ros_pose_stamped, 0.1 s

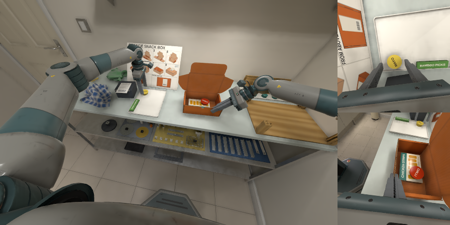R 632 -167 903, -2 66 -75, 100 3 0, 2. L 771 315 896, 7 0 -100, -100 -4 -7, 76. Base. Head 10 48. Camera 134 14 1395, 66 12 -75, 18 -98 0
right_pose: {position: {x: 0.6318, y: -0.1670, z: 0.9031}, orientation: {x: -0.651, y: -0.672, z: -0.244, w: 0.255}}
right_gripper: {position: 0.0025}
left_pose: {position: {x: 0.7714, y: 0.3145, z: 0.8955}, orientation: {x: -0.719, y: 0.694, z: -0.025, w: 0.026}}
left_gripper: {position: 0.0760}
base: {forward: 0.0000, left: 0.0000, turn_left: 0.000}
head: {pan: 0.176, tilt: 0.837}

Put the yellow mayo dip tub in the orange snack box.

right_pose: {position: {x: 0.6317, y: -0.1669, z: 0.9011}, orientation: {x: -0.651, y: -0.670, z: -0.245, w: 0.257}}
right_gripper: {position: 0.0000}
left_pose: {position: {x: 0.7718, y: 0.3133, z: 0.8744}, orientation: {x: -0.719, y: 0.694, z: -0.026, w: 0.027}}
base: {forward: -0.0002, left: 0.0000, turn_left: 0.000}
head: {pan: 0.178, tilt: 0.837}
